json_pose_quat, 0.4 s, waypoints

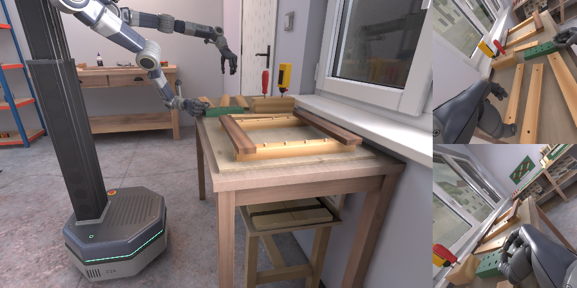R 535 -37 818, 98 -15 -10, -14 -99 6, 0, tips 18 37 106, 19 54 108, 6 45 65, -10 42 57, -22 42 52. L 680 288 937, -1 0 -100, -50 86 0, 61, tips 15 -9 125, 23 -84 126, 6 -84 125, -10 -40 66, -22 -39 59. Base. Camera 405 -1094 1065, 13 91 -39, 99 -15 -2
{"right": {"position": [0.535, -0.037, 0.818], "rotation": [0.070, 0.742, -0.032, 0.666], "gripper": 0.000, "thumb": [0.018, 0.037, 0.106], "index": [0.019, 0.054, 0.108], "middle": [0.006, 0.045, 0.065], "ring": [-0.010, 0.042, 0.057], "little": [-0.022, 0.042, 0.052]}, "left": {"position": [0.680, 0.288, 0.937], "rotation": [0.003, 0.260, -0.966, 0.000], "gripper": 0.061, "thumb": [0.015, -0.009, 0.125], "index": [0.023, -0.084, 0.126], "middle": [0.006, -0.084, 0.125], "ring": [-0.010, -0.040, 0.066], "little": [-0.022, -0.039, 0.059]}, "base": [0.000, 0.000, 0.000]}

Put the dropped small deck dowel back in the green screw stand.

{"right": {"position": [0.533, -0.036, 0.816], "rotation": [0.071, 0.741, -0.030, 0.667], "thumb": [0.018, 0.040, 0.105], "index": [0.019, 0.051, 0.107], "middle": [0.006, 0.044, 0.066], "ring": [-0.010, 0.042, 0.058], "little": [-0.021, 0.041, 0.053]}, "left": {"position": [0.680, 0.288, 0.938], "index": [0.023, -0.085, 0.126], "middle": [0.006, -0.085, 0.125]}}
